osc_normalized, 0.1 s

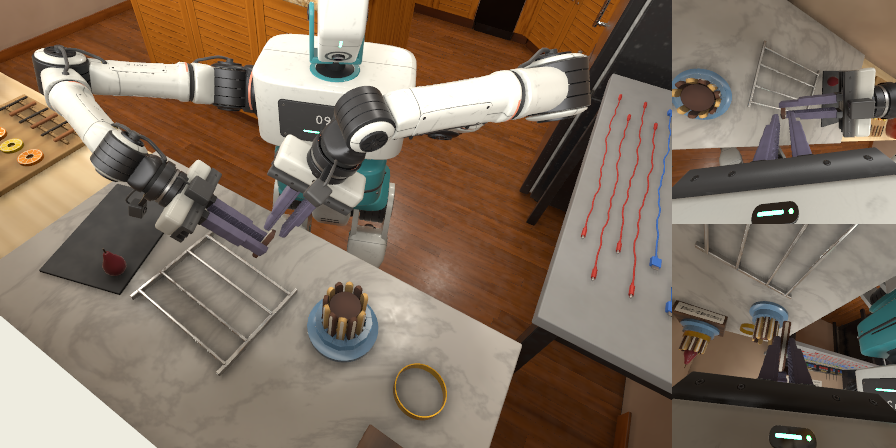R 415 -72 1046, 0 77 -64, -100 1 0, 14. L 414 -36 1104, 0 -47 -88, -1 -88 47, 17. Base. Camera 812 98 1618, -63 -6 -77, -15 99 5

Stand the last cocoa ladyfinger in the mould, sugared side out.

[0.000, 0.000, 0.000, 0.000, 0.000, 0.000, 0.84, 0.000, -0.020, -0.036, 0.000, 0.000, 0.000, 0.74, 0.000, 0.000, 0.000]
